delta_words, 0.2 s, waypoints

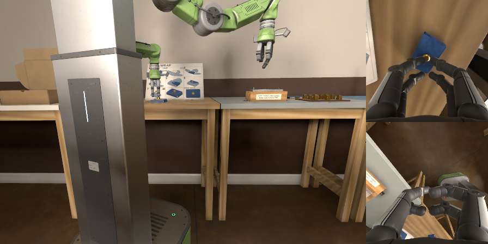R 371 -81 832, 0 100 0, -52 0 -85, 0, tips 1 0 147, 18 11 109, -18 11 109, -18 -11 108. L -173 60 1110, 0 100 0, 18 0 -98, 8, tips 19 13 146, 18 -12 147, -18 -12 147, -18 12 147. Base. Camera 909, 0 21 98, 100 1 0

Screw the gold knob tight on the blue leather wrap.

R right 0t500500500i500500500m500500500r500499500 L right 4 up 1 near 8 ccw 28 close 1t500500500i500500500m500500500r500500500 B500500500
